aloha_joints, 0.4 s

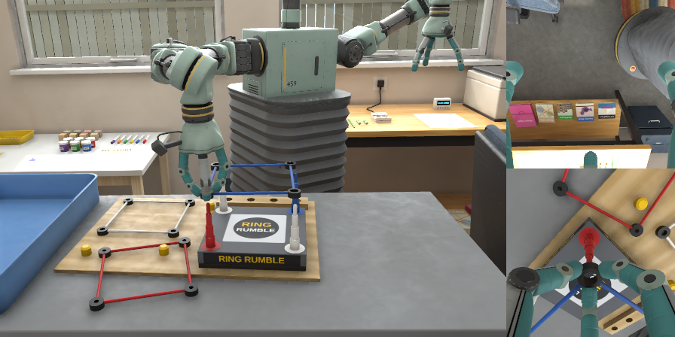R joints 96 54 -94 51 -122 114 -22, 551 -506 176, -2 4 -100, -95 32 3, 21, tips 0 -18 146, 14 10 146, -18 9 146. L joints -6 114 33 125 -96 119 -85, 299 395 328, 0 0 -100, 0 -100 0, 142, tips 0 82 147, 71 -41 147, -71 -41 147. Torso joints 341. Base. Camera 1346 -809 528, -83 43 -34, 47 88 -2
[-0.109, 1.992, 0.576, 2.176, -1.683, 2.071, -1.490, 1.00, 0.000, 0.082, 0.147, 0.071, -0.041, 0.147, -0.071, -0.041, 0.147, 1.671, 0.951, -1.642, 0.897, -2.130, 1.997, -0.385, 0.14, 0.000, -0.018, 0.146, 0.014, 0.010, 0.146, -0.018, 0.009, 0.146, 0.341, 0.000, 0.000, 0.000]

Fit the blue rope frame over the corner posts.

[-0.110, 1.992, 0.577, 2.176, -1.682, 2.070, -1.490, 1.00, 0.000, 0.082, 0.147, 0.071, -0.041, 0.147, -0.071, -0.041, 0.147, 1.668, 0.935, -1.645, 0.859, -2.124, 2.011, -0.384, 0.04, -0.002, -0.004, 0.138, 0.000, -0.001, 0.139, 0.003, -0.002, 0.133, 0.341, 0.000, 0.000, 0.000]
